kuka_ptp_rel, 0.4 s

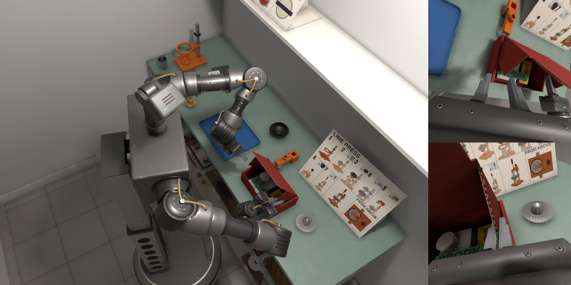R joints 64 17 -146 101 71 -64 -112, 530 -101 110, 86 25 -44, 26 -96 -5, 2. L joints 95 0 -136 138 -71 -57 73, 404 125 188, 51 -14 -85, 32 -88 34, 33. Torso joints 924. Base. Camera 107 -714 1531, 11 57 -81, 98 -19 0

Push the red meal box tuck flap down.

R: PTP_REL {A1 0.01, A2 0.37, A3 -0.28, A4 0.19, A5 0.51, A6 0.45, A7 -0.12}
R: GRIP(0.2)
L: PTP_REL {A1 9.76, A2 13.57, A3 7.90, A4 -0.71, A5 9.43, A6 21.60, A7 5.41}
L: GRIP(54.0)
